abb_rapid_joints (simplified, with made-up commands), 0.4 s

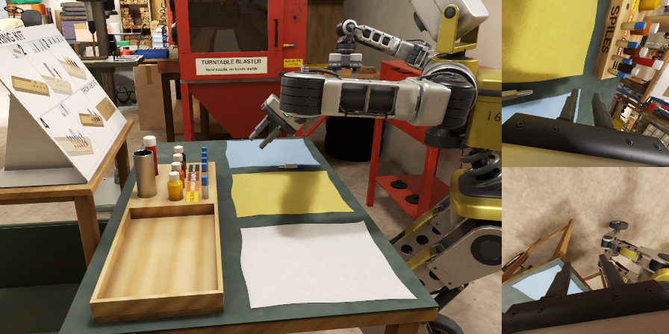R joints 90 75 -69 105 -73 106 -70, 376 -345 163, -5 20 -98, -97 -25 0, 51. L joints 96 33 -98 115 -128 96 17, 498 148 100, 61 28 -74, 66 33 67, 27. Torso joints 308. Base. Camera 75 1131 453, 38 -84 -37, -91 -41 -1
T_ROB_R: MoveAbsJ [89.5,75.4,-69.0,104.7,-72.6,106.2,-70.5], v10, fine, tool0;
T_ROB_R: g_MoveTo 50.8;
T_ROB_L: MoveAbsJ [96.1,33.2,-98.1,115.1,-127.9,95.9,17.4], v10, fine, tool0;
T_ROB_L: g_MoveTo 26.8;
Set_torso [307.5];
Set_base [0.0,0.0,0.0];

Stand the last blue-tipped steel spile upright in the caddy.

T_ROB_L: MoveAbsJ [93.0,30.6,-94.4,116.3,-127.0,101.4,35.0], v80, fine, tool0;
Set_base [0.1,0.0,0.0];
